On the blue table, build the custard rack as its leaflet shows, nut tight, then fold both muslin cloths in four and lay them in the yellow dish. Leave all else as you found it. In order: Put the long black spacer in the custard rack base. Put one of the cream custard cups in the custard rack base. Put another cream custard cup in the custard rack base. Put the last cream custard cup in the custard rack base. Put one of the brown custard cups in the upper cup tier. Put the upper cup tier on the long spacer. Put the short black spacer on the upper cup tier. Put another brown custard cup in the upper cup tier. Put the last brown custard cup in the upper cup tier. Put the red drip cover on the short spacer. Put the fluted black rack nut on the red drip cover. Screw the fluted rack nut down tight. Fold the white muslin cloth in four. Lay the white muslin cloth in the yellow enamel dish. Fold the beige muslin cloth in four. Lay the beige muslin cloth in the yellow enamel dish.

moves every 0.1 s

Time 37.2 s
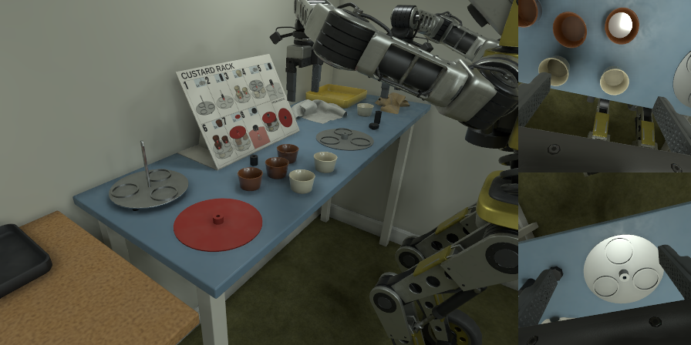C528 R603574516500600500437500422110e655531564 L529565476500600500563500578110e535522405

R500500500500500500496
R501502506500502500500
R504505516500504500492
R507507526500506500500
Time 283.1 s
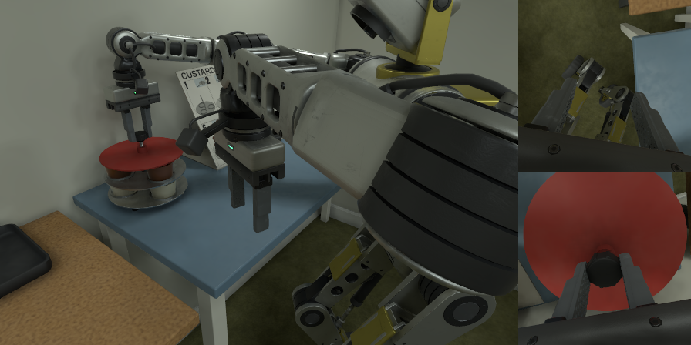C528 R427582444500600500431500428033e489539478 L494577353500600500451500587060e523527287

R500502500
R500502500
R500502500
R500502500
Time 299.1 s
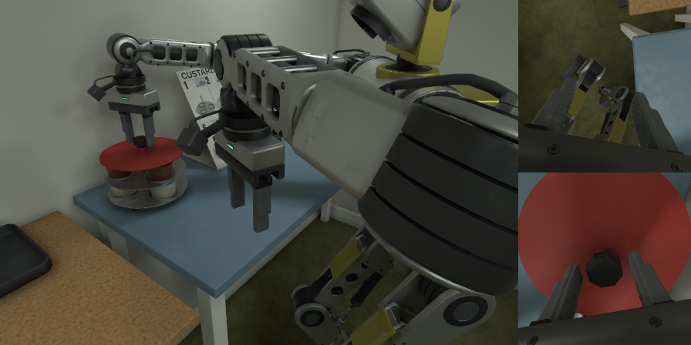C528 R427585444500600500408500539051e489541478 L494577353500600500451500587060e523527287

R500500500500499500500
hold
hold
R500500500500500500497
hold
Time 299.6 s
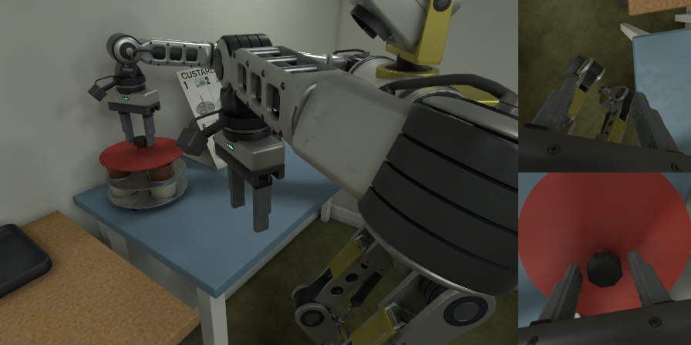C528 R427585444500600500407500538051e489541478 L494577353500600500451500587060e523527287

R500500500500500500497
hold
R500500500500500500497
hold
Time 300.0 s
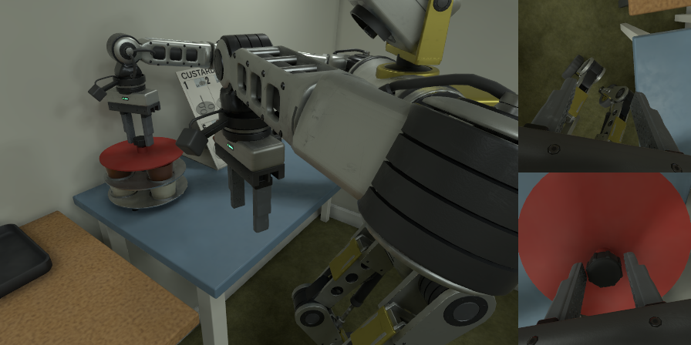C528 R427585444500600500407500538042e489541478 L494577353500600500451500587060e523527287

R500500500500500500497
hold
R500500500500500500497
hold
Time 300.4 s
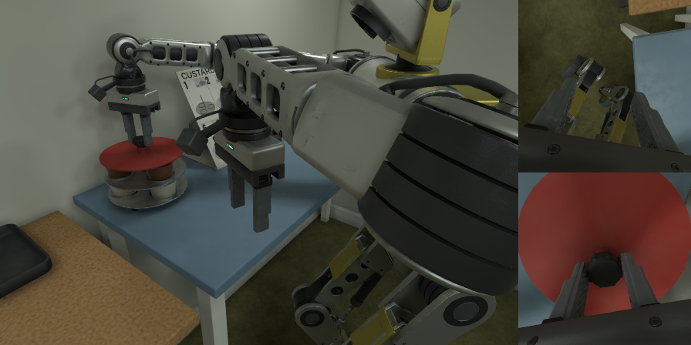C528 R427585444500600500407500537036e489541478 L494577353500600500451500587060e523527287

R500500500500500500497
hold
R500500500500500500497
hold
R500500500500500500497
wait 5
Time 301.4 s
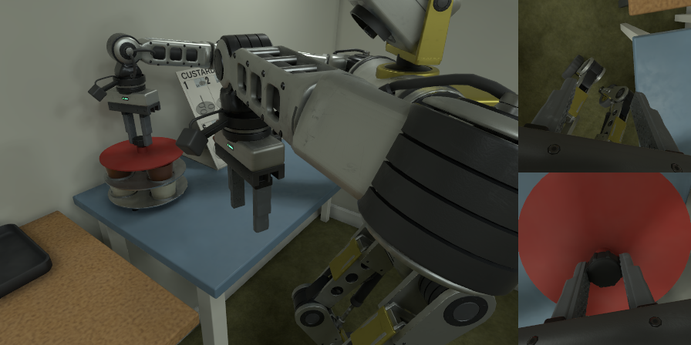C528 R427585444500600500407500537033e489541478 L494577353500600500451500587060e523527287

R500500500500505500500
R500500500500520500500
R500500500500534500500
R500500500500539500500
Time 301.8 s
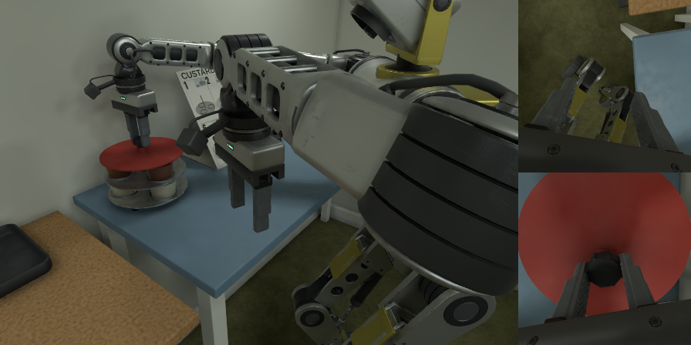C528 R427585444500600500426500568033e489541478 L494577353500600500451500587060e523527287

R500500500500539500500
R500500500500539500500
R500500500500539500500
R500500500500539500500
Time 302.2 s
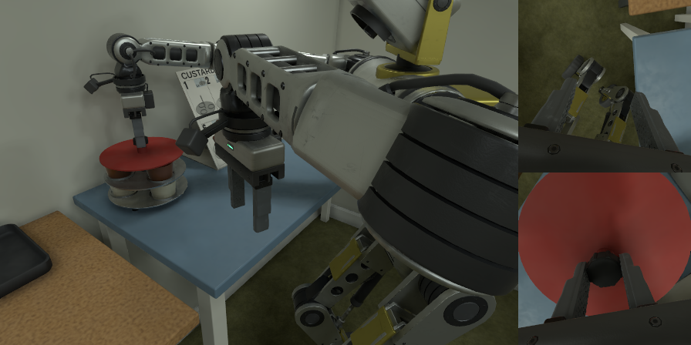C528 R427585444500600500477500597033e489541478 L494577353500600500451500587060e523527287

R500500500500539500500
R500500500500539500500
R500500500500539500500
R500500500500540500500
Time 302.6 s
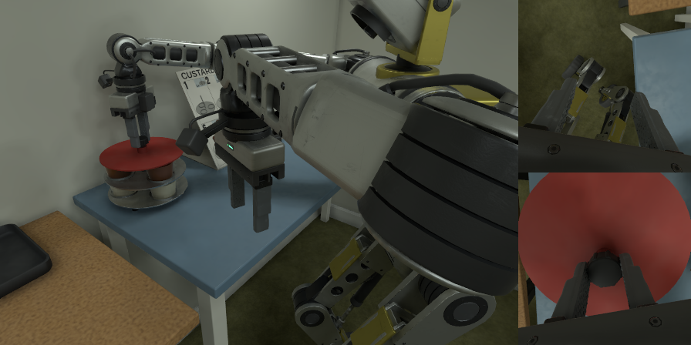C528 R427585444500600500535500594033e489541478 L494577353500600500451500587060e523527287

R500500500500540500500
R500500500500539500500
R500500500500539500500
R500500500500539500500
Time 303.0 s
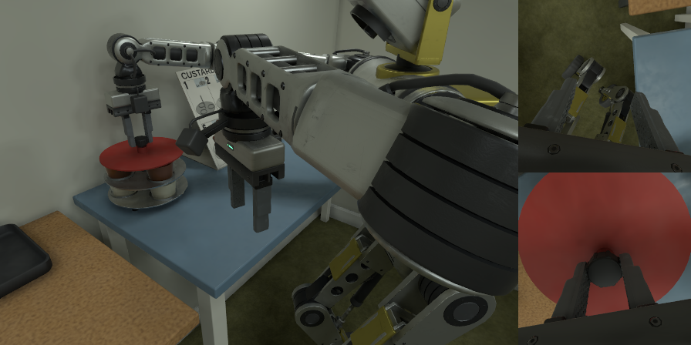C528 R427585444500600500582500557033e489541478 L494577353500600500451500587060e523527287

R500500500500539500500
R500500500500539500500
R500500500500539500500
R500500500500539500500
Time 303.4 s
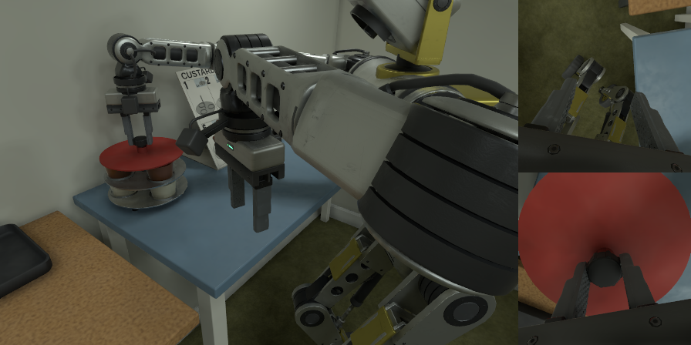C528 R427585444500600500600500509033e489541479 L494577353500600500451500587060e523527287

R500500500500540500500
R500500500500535500500
R500500500500519500500
hold
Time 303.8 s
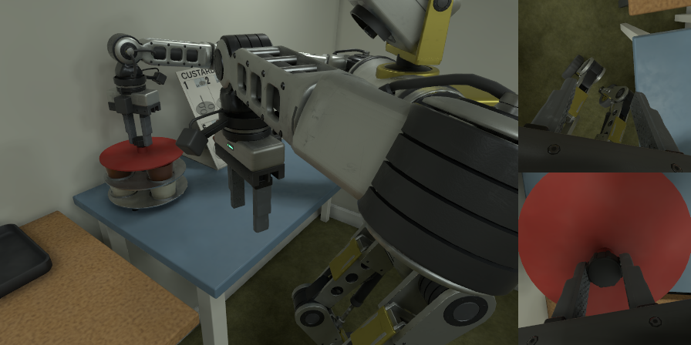C528 R427585444500600500593500462033e489541479 L494577353500600500451500587060e523527287

hold
R500500500500500500518
hold
hold
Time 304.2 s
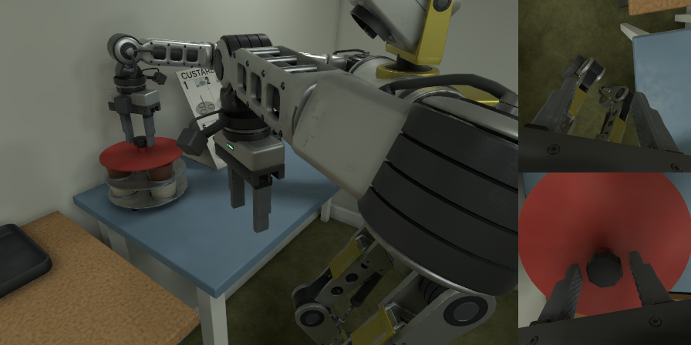C528 R427585444500600500593500462051e489541479 L494577353500600500451500587060e523527287

hold
hold
R500500500500493500500
R500500500500470500500
R500500500500450500500
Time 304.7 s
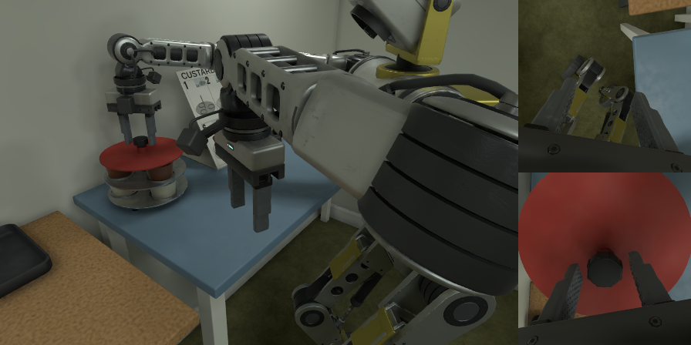C528 R427585444500600500600500492051e489541479 L494577353500600500451500587060e523527287

R500500500500442500500
R500500500500441500500
R500500500500441500500
R500500500500441500500
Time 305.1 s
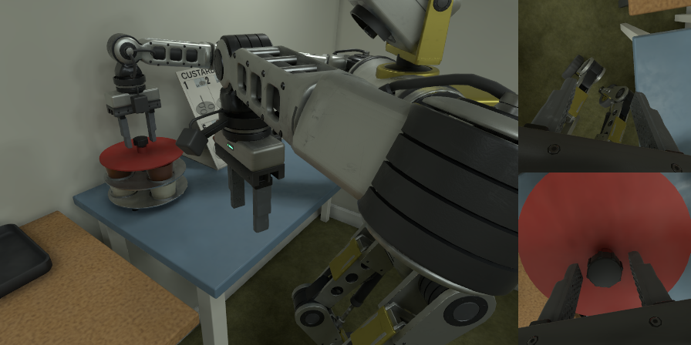C528 R427585444500600500569500573051e489541478 L494577353500600500451500587060e523527287

R500500500500441500500
R500500499500441500500
R500500500500441500500
R500500500500441500500
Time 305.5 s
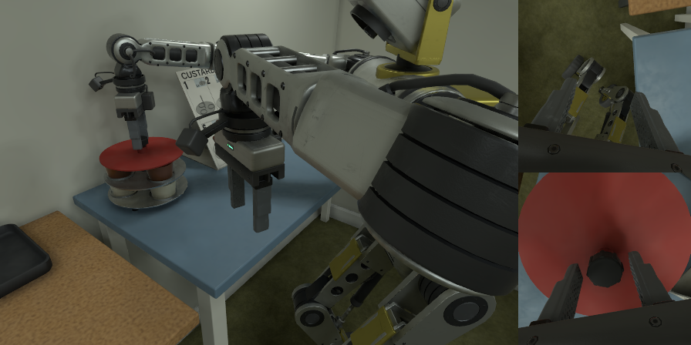C528 R427585444501600500486500599051e489541478 L494577353500600500451500587060e523527287

R500500500500441500500
R500500500500441500500
R500500500500441500500
R500500501500449500500
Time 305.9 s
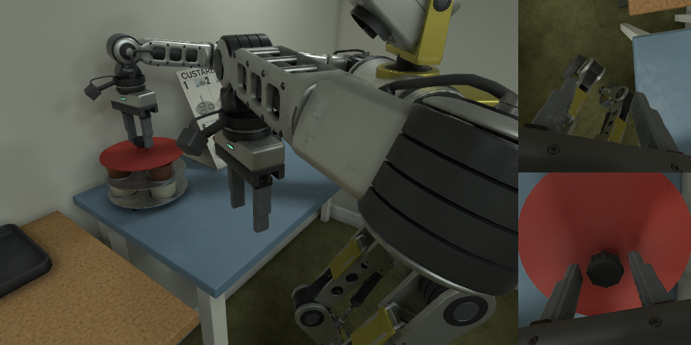C528 R427585444500600501415500552051e489541478 L494577353500600500451500587060e523527287

R500500501500471500500
R499500500
R499500500500499500500
R500500500
hold
